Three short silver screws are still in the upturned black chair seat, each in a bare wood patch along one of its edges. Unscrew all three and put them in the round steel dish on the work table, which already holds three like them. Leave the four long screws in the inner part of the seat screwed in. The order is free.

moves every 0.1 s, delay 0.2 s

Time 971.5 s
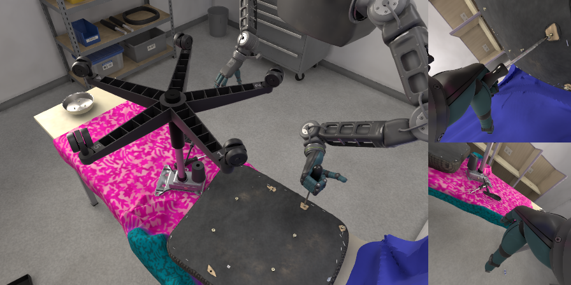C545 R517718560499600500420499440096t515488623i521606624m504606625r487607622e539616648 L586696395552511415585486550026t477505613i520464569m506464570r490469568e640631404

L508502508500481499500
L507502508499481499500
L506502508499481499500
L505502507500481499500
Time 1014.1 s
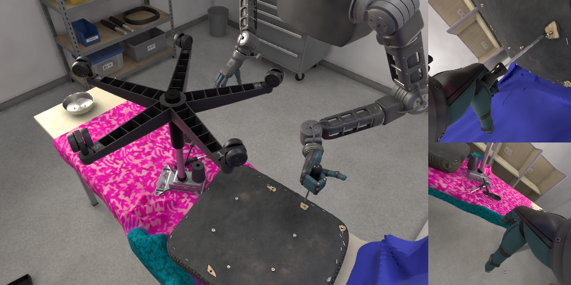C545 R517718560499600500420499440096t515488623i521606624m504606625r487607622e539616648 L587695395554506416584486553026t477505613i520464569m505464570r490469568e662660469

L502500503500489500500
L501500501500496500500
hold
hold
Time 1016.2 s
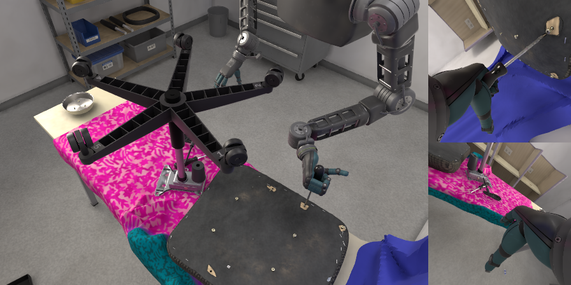C545 R517718560499600500420500440096t515488623i521606624m504606625r487607622e539616648 L592695396576506435565486575026t477505613i520464569m505464570r490469568e653665474

hold
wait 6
L500501501
L499502501
L499502500
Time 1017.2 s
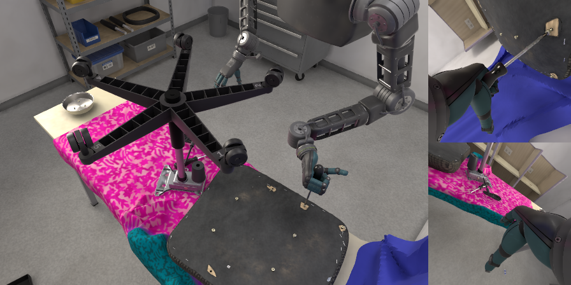C545 R517718560499600500420500440096t515488623i521606624m504606625r487607622e539616648 L592695397576506435565486575026t477505613i520464569m505464570r490469568e653665474

L500502500
L501503500
hold
L500501501
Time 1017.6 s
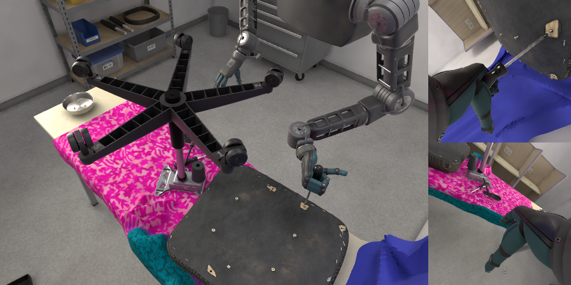C545 R517718560499600500420499440096t515488623i521606624m504606625r487607622e539616648 L592695397576506435565487575026t477505613i520464569m505464570r490469568e652665475

L502502502500497500500
L504502503500491500500
L502501504500490499500
hold
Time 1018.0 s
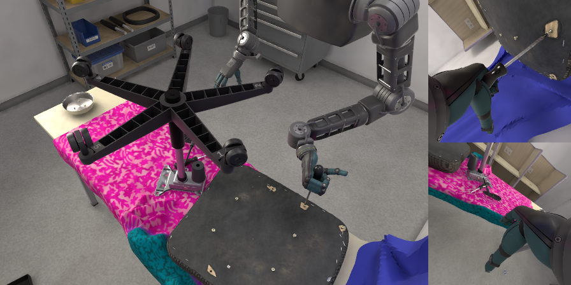C545 R517719560499600500420500440096t515488623i521606624m504606625r487607622e539616648 L592695397576507435565486575026t477505613i520464569m505464570r490469568e652665475

L500501501499501499500
L499501497499508499500
L497501497499512499500
L496501496500514499500
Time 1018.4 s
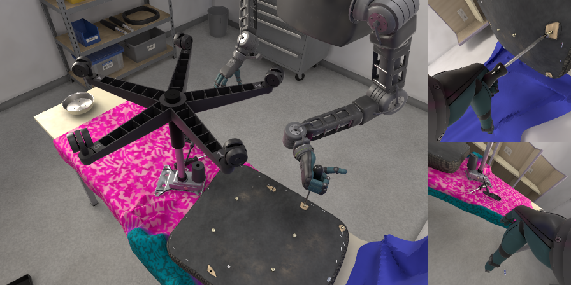C545 R517718560499600500420499440096t515488623i521606624m504606625r487607622e539616648 L593695398581507442558486580026t477505613i520464569m505464570r490469568e649667476

L496501496500512499500
L498501498
hold
hold
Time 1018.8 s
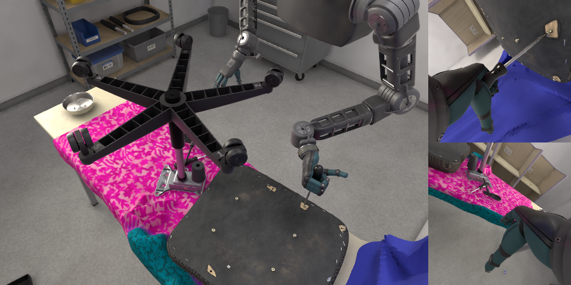C545 R517718560499600500420500440096t515488623i521606624m504606625r487607622e539616648 L591695396570507429572486569026t477505613i520464569m505464570r490469568e656664473

hold
hold
hold
hold
L501499500
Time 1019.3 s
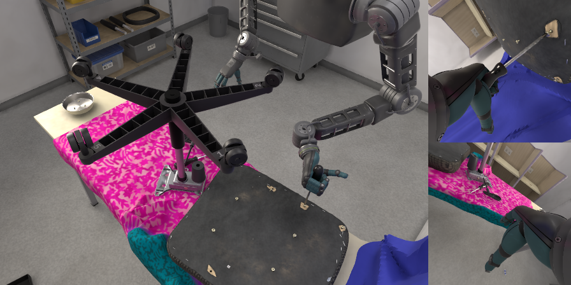C545 R517718560499600500420499440096t515488623i521606624m504606625r487607622e539616648 L590695396569507428573486567026t477505613i520464569m505464570r490469568e657663473

L501498501499501500500
L499499499499506500500
L496499496500511499500
L496499496500513499500
L496500497500513500500
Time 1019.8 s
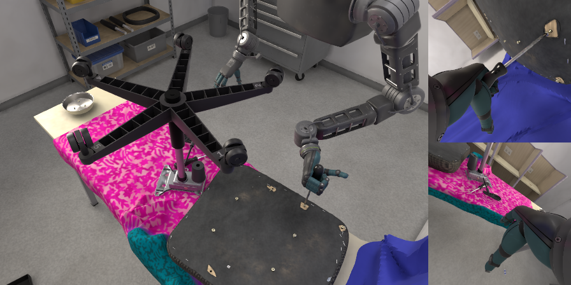C545 R517718560499600500420500440096t515488623i521606624m504606625r487607622e539616648 L590695395564506424576486563026t477505613i520464569m505464570r490469568e658662472

L497500498500509500500
hold
L499500500
hold
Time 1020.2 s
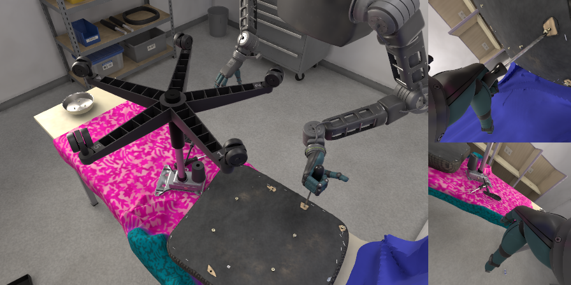C545 R517718560499600500420500440096t515488623i521606624m504606625r487607622e539616648 L588695394552505415585486551026t477505613i520464569m505464570r490469568e665658468

hold
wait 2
L499499500
L498499499
hold
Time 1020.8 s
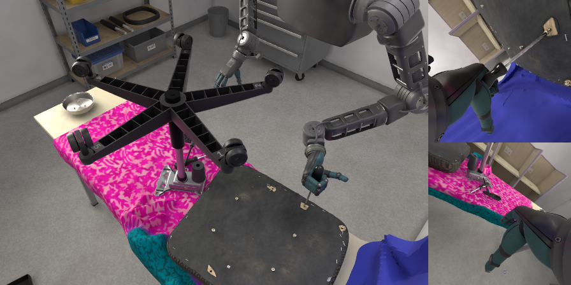C545 R517718560499600500420500440096t515488623i521606624m504606625r487607622e539616648 L588695394552505415585486551026t477505613i520464569m505464570r490469568e665658468

hold
hold
hold
hold
hold
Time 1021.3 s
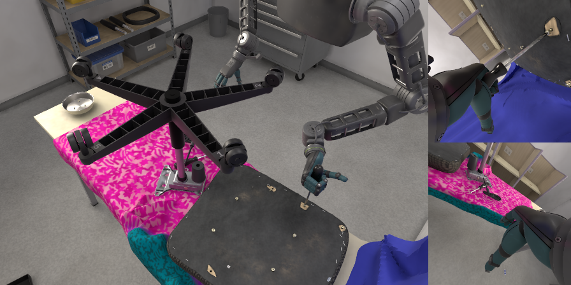C545 R517718560499600500420500440096t515488623i521606624m504606625r487607622e539616648 L587695394552505415585486551026t477505613i520464569m505464570r490469568e665659467

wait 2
L500501499
L500502499
L500503500
L501503500
hold
L501502500500500500500
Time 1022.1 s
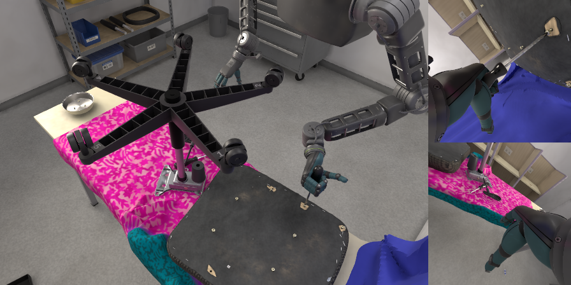C545 R517718560499600500420499440096t515488623i521606624m504606625r487607622e539616648 L587695393552506415585486551026t477505613i520464569m505464570r490469568e665659467

L501502501
hold
L501501501
hold
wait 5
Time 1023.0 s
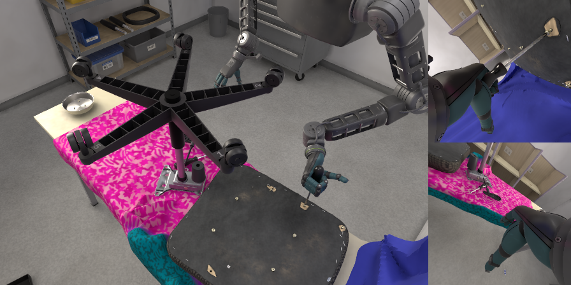C545 R517718560499600500420499440096t515488623i521606624m504606625r487607622e539616648 L588695393552507415585486551026t477505613i520464569m505464570r490469568e665658467

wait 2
L500502500499502500500
L499502500499505500500
L497502499500508499500
L496502498500510499500
L496501499499510499500
L497501499499509499500
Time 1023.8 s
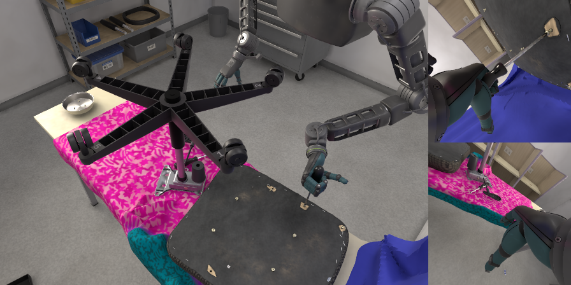C545 R517718560499600500420500440096t515488623i521606624m504606625r487607622e539616648 L587695393546507412588486545026t477505613i520464569m505464570r490469568e667657465

L497502499500509500500
L497502499500509500500
L497501499499510500500
L495501500499510499500
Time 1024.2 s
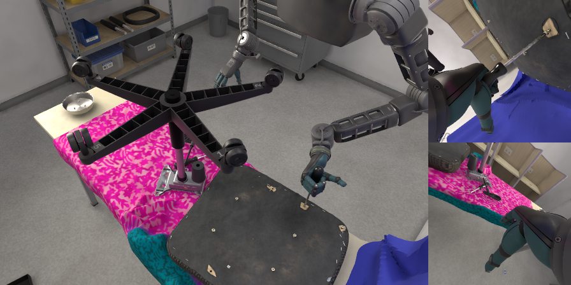C545 R517718560499600500420499440096t515488623i521606624m504606625r487607622e539616648 L584696392533506406594486532026t477505613i520464569m505464570r490469568e672653461

L497501500499507499500
hold
L500502500500501500500
hold
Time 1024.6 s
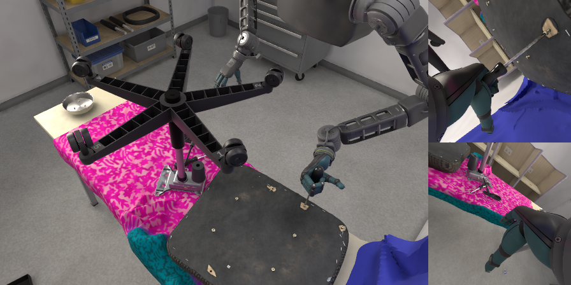C545 R517718560499600500420500440096t515488623i521606624m504606625r487607622e539616648 L582696391522506403597486521026t477505613i520464569m505464570r490469568e675649456

hold
hold
hold
L502501501499495499500
L505501501499491500500
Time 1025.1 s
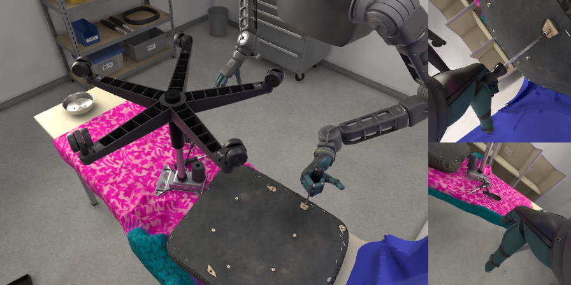C545 R517718560499600500420499440096t515488623i521606624m504606625r487607622e539616648 L582696391520507402597486519026t477505613i520464569m505464570r490469568e675649456

L505501502499488500500
L505501502499488499500
L506502503499488500500
L506501503499488500500
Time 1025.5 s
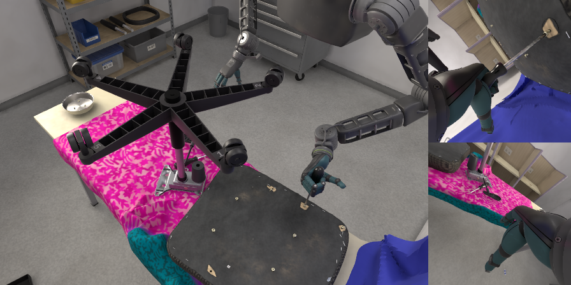C545 R517718560499600500420499440096t515488623i521606624m504606625r487607622e539616648 L584696391530507405595486529026t477505613i520464569m505464570r490469568e673652460

L505501504499488499500
L504501504499487499500
L505501505499486500500
L506502504500486500500
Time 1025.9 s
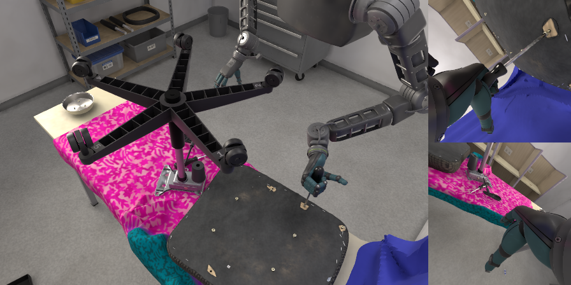C545 R517718560499600500420499440096t515488623i521606624m504606625r487607622e539616648 L586696393544507410589486543026t477505613i520464569m505464570r490468569e667657466

L504502502500491500500
L500500500500500500500
hold
L500500501
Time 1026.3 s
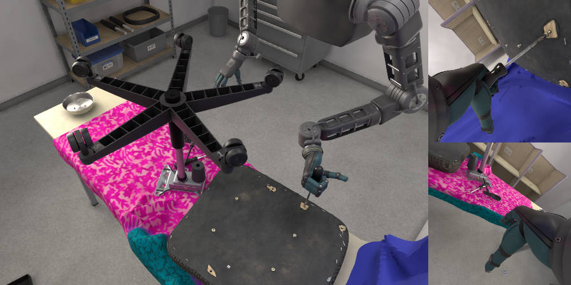C545 R517718560499600500420499440096t515488623i521606624m504606625r487607622e539616648 L589696394560507420580486559026t477505613i520464569m505464570r490468569e661661471

hold
hold
Li500501501m500501500r500501500
Li500501504m500499507r500499506
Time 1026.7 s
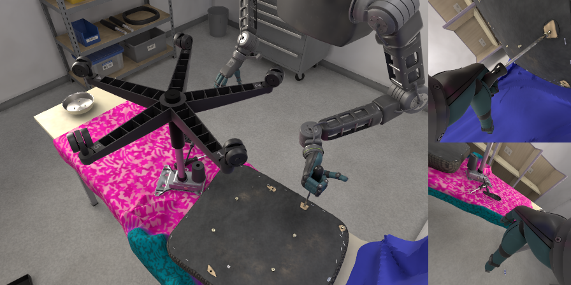C545 R517718560499600500420499440096t515488623i521606624m504606625r487607622e539616648 L589696394558507419581486557026t477505613i520464569m505464570r490468569e662660470

Lr500498507
Li501500504m500498507r500498507
Li500501503m500500504r500500505
Li500502503m500502503r500502502
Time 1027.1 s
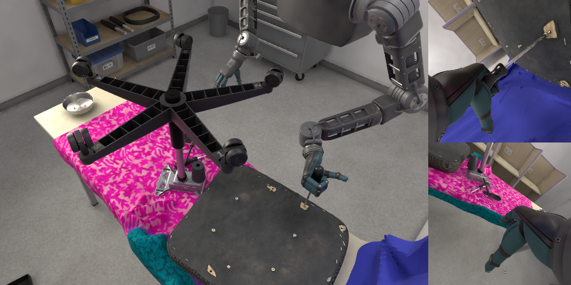C545 R517718560499600500420500440096t515488623i521606624m504606625r487607622e539616648 L589696394558507419581486557026t477505613i520465572m505464575r490468573e662660470

Lm500503502r501502501
Li500502503m500502502
Li500501503m500502503
Li500501503
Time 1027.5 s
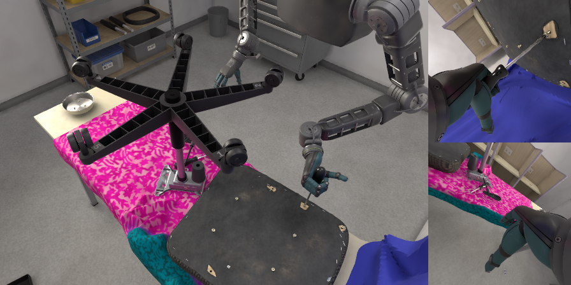C545 R517718560499600500420500440096t515488623i521606624m504606625r487607622e539616648 L589696394558507419581486557025t477505613i520466576m505465579r490468578e662660471

Li500501503
Li500501503
Li500501503
L499500499500502500500i500501503
L494500498502514499500i500501503
L489500497505527499500i500500503
L488500497506534499500
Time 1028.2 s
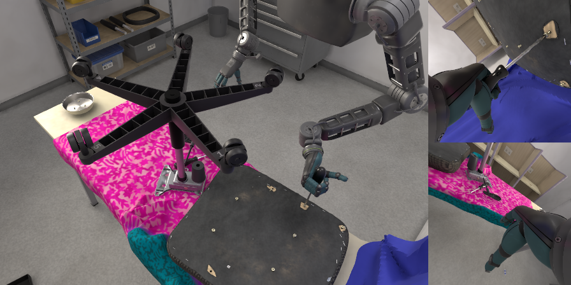C545 R517718560499600500420500440096t515488623i521606624m504606625r487607622e539616648 L588696394557507418582486556022t477505613i520469582m505467583r491469578e662660470

L487499497505535499500
L486498499505535498500
L486498501505534498500e520453448
L486498502504534497500
